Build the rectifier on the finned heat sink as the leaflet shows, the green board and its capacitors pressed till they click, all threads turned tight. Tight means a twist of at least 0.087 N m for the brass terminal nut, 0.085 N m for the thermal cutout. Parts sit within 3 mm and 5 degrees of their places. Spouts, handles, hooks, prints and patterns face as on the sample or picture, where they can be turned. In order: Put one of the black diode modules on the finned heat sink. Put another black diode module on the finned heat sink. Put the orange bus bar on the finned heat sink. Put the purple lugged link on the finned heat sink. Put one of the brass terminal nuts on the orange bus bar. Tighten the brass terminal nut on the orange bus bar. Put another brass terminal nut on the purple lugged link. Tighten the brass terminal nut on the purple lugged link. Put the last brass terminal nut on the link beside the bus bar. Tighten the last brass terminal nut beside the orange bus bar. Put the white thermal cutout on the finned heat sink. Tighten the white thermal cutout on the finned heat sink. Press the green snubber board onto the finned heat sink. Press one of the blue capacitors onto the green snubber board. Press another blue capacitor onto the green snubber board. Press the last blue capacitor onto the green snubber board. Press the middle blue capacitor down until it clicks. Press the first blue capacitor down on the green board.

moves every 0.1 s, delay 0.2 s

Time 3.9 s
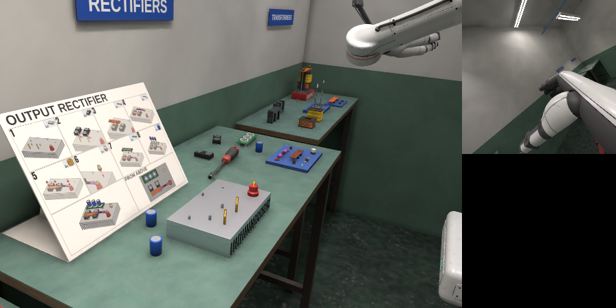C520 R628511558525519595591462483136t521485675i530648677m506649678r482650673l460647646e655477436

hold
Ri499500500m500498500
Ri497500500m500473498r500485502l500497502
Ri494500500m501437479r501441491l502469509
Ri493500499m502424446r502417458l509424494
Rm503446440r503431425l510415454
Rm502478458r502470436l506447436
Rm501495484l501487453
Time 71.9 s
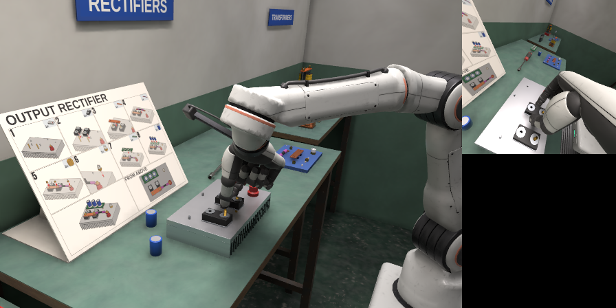C520 R505597444479597515542496590012t522543676i522587678m509564589r486561579l469560572e607534437

R501505501
R501504501
R500503500t501520494i503479493
Rt500507498i501493498
Rt500499500i500501500
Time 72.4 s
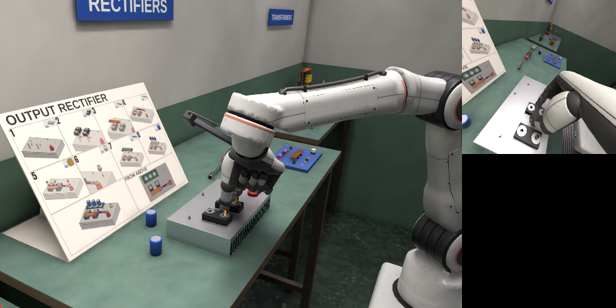C520 R505600444479597515542496590012t522543676i522588678m509564589r486561579l469560572e607534437

Rt500499500i500501500
R501501501t501498500i500501500
Rt501498500i500501500
Rt500494500i500506500m500499502r500499502l500499502
Rt500493500i500508499m500501505l501496504
Rt499492501i499506500m500500507r500499507l500498506
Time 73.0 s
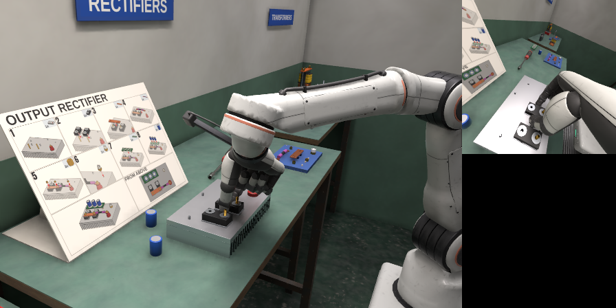C520 R505600444479597515542496590015t522540676i522590678m509564589r486561579l469560572e607534437

Rt499493501m500496508r500499505l501498508
Rm499498509r500498509
Ri500499500m499499507l501501504
Rt498495501m499502505r500499506l501500502
Rt498496500m500500503l501500502
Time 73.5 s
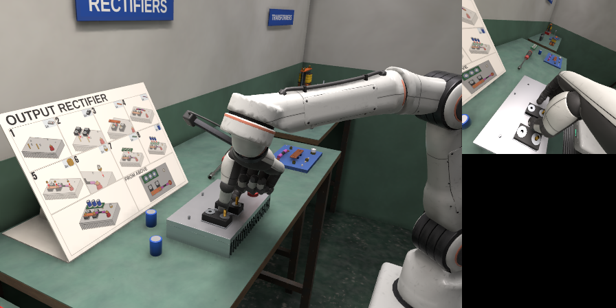C520 R505600444479597515542496590023t522535676i521598678m509561599r486558587l469556581e607534437

Rm500500502r500500502
Rm500500502l500499502
R501496500
R501491500t498493501i500503500
R502485501t499487500i500509499
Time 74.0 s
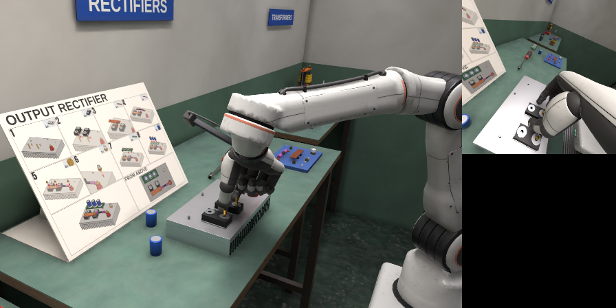C520 R505600444479597515542496590025t522533676i521598678m509561605r486557593l470556584e607534437

R504481506t500485500i500514500
R511481519500500501500t501485500i500517500
R518485532t501487500i500516500
R524490542501500501500t501493500
R526493546
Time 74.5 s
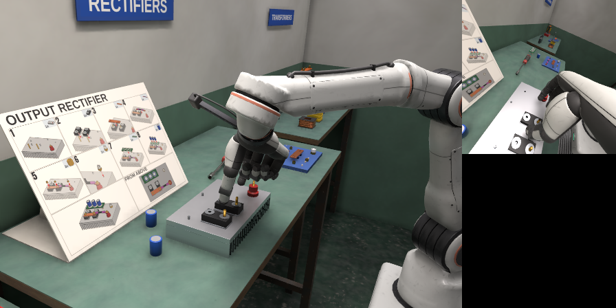C520 R508592449478596514542496591053t521514677i521616678m509562606r486557594l469555585e610533439

R528495548501501501500
R528497549501501501500
R528499549501501501500
R528499549502501501500
R529500550502501502500
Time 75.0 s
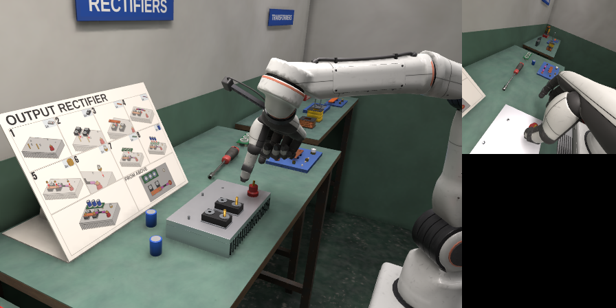C520 R521589474476596515542497591062t521509677i521623678m509562606r486557594l469555585e628529446

R528500549
R528501549502501501500
R527502548502501501500
R528503549502501502500
R528502548
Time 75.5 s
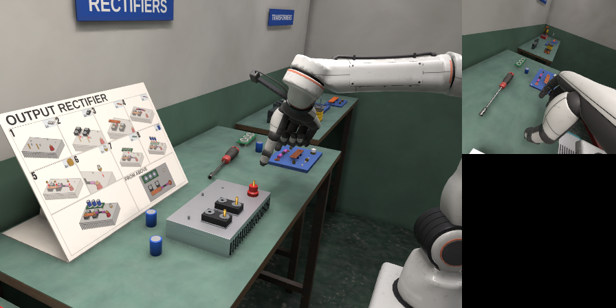C520 R535590501473595516543498590062t521509677i521623678m509562606r486557594l469555585e644529446

R528503549502501501500
R528504550502501501500
R527505549502502501500
R528505549502502502500
R527507547
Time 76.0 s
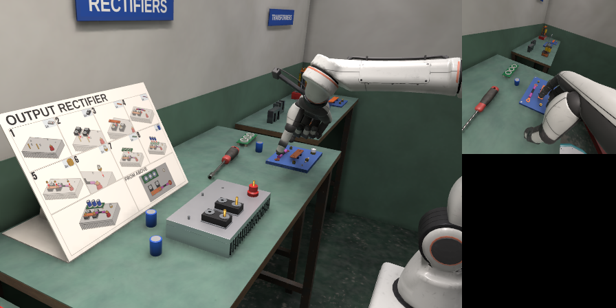C520 R549592528470594516543499590062t521509677i521623678m509562606r486557594l469555585e651531440

R525508544
R521508538502501500500
R517508530
R512509521502501500500
R508509515
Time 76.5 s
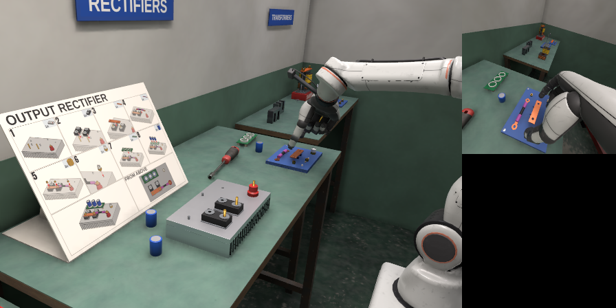C520 R561595551468593517544499590062t521509677i521623678m509562606r486557594l469555585e646530436

R504508509
R502507505
R501506501
R501505500
hold
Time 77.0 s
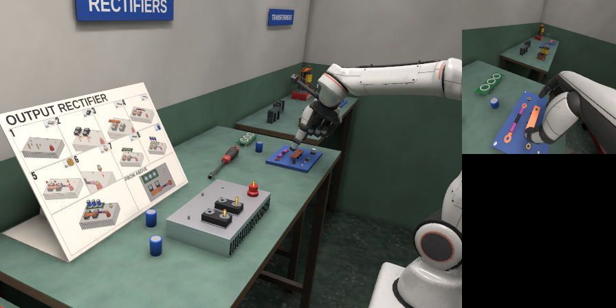C520 R564600557468593518544498590062t521509677i521623678m509562606r486557594l469555585e643530437

R500501500
hold
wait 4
R499499499
hold
R500500500
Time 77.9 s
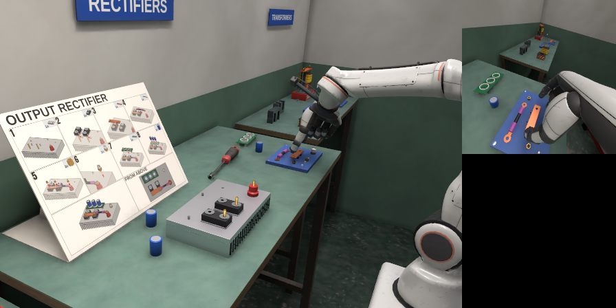C520 R564601557468593518545498589062t521509677i521623678m509562606r486557594l469555585e643530438

hold
hold
R500503498
R499506497
R498509496
R498510497
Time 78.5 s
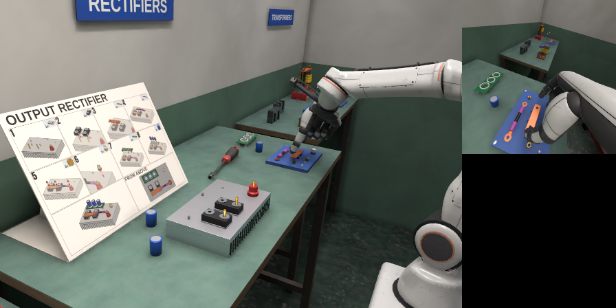C520 R563602556468593518545498589062t521509677i521623678m509562606r486557594l469555585e643530438

R499512498
R500511499
R500509500
R500507500
R501505500
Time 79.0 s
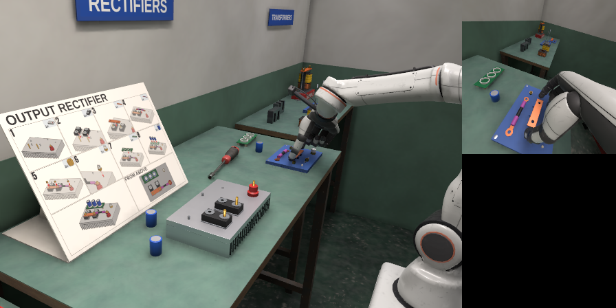C520 R563608555468593518545498589062t521509677i521623678m509562606r486557594l469555585e643530438

R501506500t500501500
hold
hold
Rt498501500
hold
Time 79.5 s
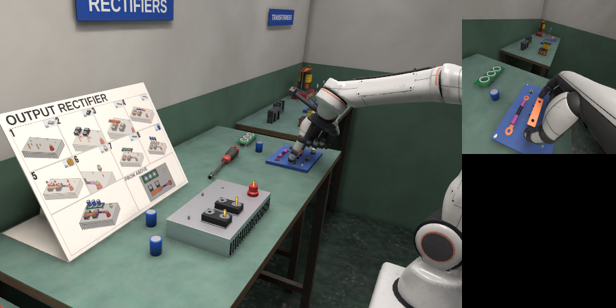C520 R563609555467593517544499590061t523509676i521623678m509562606r486557594l469555585e643530438

Rt497501500
hold
R500504500
R500502500
R500500500t498504500i500497500
Rt499506500i500494500
R500500500
R500500500501500500500t500506500i500495500
Rt499501500i500499500
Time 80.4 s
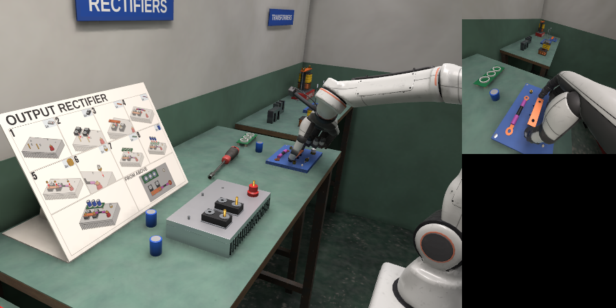C520 R562609555467593518545499589058t522511676i521620678m509562606r486557594l469555585e643530438

Rt500505500i500494500m500500499r500500499l501500499
Rt500511500i501489500m500499495r500500496l501501496
Rt500515499i501486499
Rm500500495r500500496l501501496
Rt500516499i501486499m500500495r500500496l501501496
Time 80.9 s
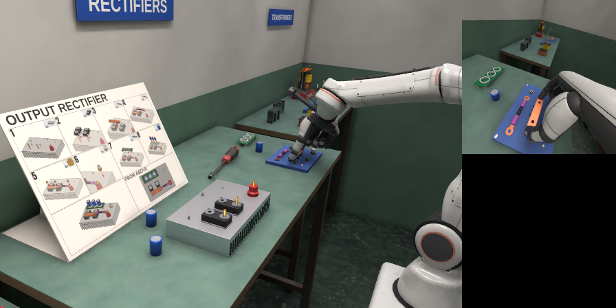C520 R562608555467593518545498589054t522514677i522616678m509561602r486557591l470556582e643530438

Rr500500496
Rm500500496r500501496l500501497
Rm500500496r499501496l500501497
Rm500500496r499501496l500501497
Rm500500496r499501496l500501497
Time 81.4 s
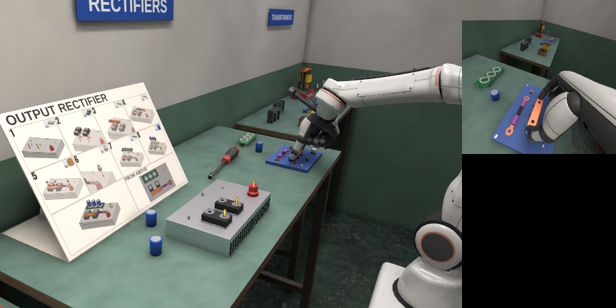C520 R562608555467593518545498589053t522514676i522616678m509561596r486558585l470558577e643530438

hold
Rm500502498r500502498l500501498
hold
R500497500m500502498r500502499
R500492499
R499485497
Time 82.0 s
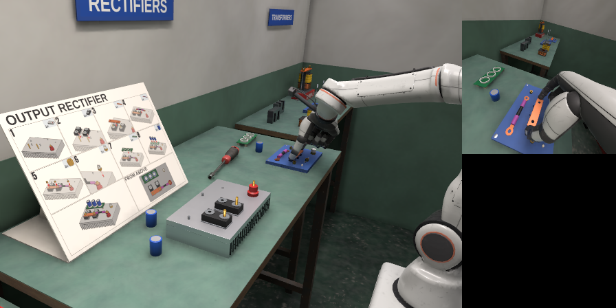C520 R562608555467593518545498589054t522514676i522616678m509563590r486560580l469560572e643530438

R497482494t500514499i501486499
R492479484i501485498
R486478473
R481479462
R478483457
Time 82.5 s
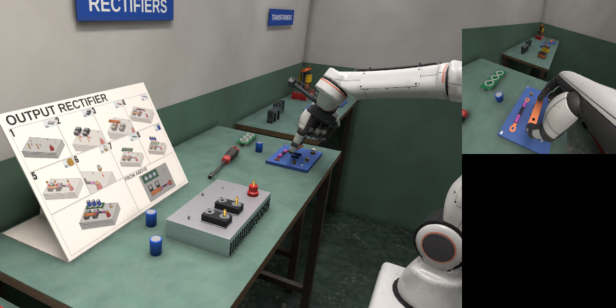C520 R560600550467593519545498589046t522520677i522611678m509564589r486560580l469560572e645530437

R477486455
R476488453
R476490453
R475491452499498500500
R475492452
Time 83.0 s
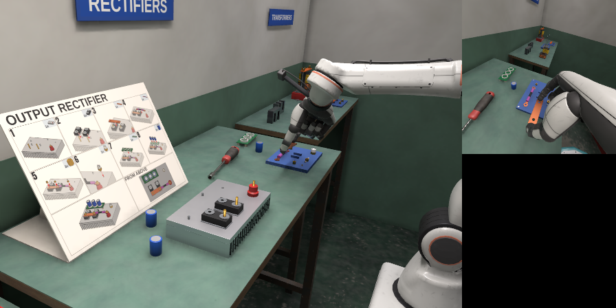C520 R549591526468593520545497589046t522520677i522611678m509564589r486560580l469560572e653531438

R476493452
R476494452
R475494452498499501500
R475495452
R475496452
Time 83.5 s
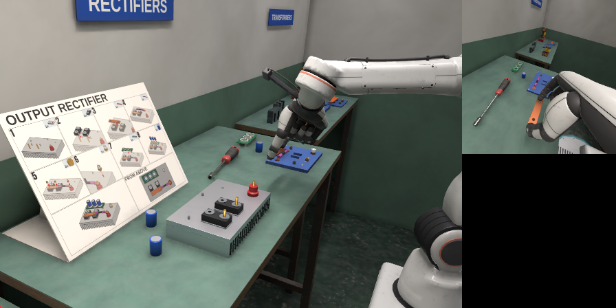C520 R536587500468592520544496590046t522520677i522611678m509564589r486560580l469560572e651531445

R476497453498498500500
R476497453
R476497452
R476498451
R476499451
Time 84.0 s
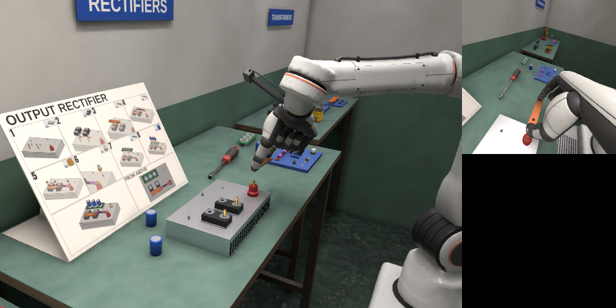C520 R524585474467593519543497590046t522520677i522611678m509564589r486560580l469560572e638529448

R476500453
R477502454
R479504456
R483504464
R487505473
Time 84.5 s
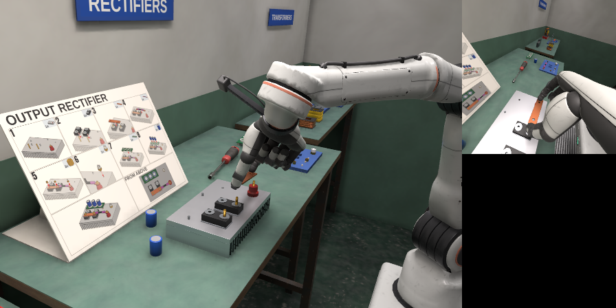C520 R512585448468593519543497590046t522520677i522611678m509564589r486560580l469560572e621530442

R490506481499498501500
R493507487
R497507493
R499508498
R500506500
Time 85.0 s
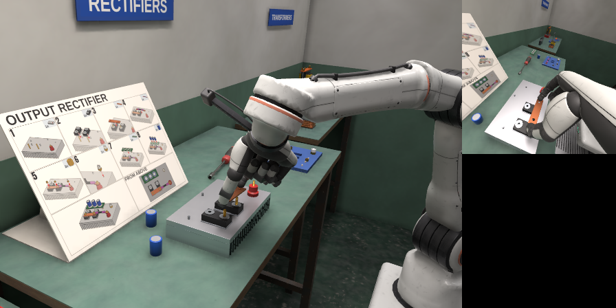C520 R506589435467593518542497591046t522520677i522611678m509564589r486560580l469560572e612533436

R501504501
hold
hold
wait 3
R500500500501500499500
R500501500502500498500
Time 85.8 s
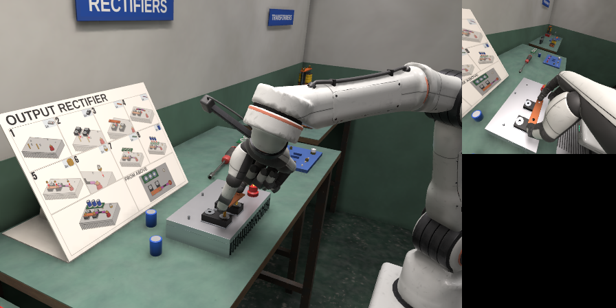C520 R506591435467593518542498591046t522520677i522611678m509564589r486560580l469560572e612533436

R500501499504500498500
R500501499505500498500
R500501499505500498500
R500501499504500498500
R500501499504500498500
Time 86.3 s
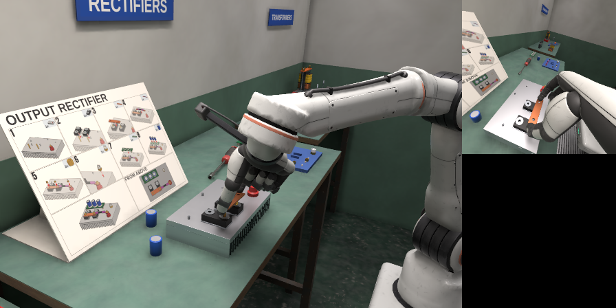C520 R506592435470592524542490590046t522520677i522611678m509564589r486560580l469560572e609534434

hold
R500500500501500500500
hold
hold
R501499501
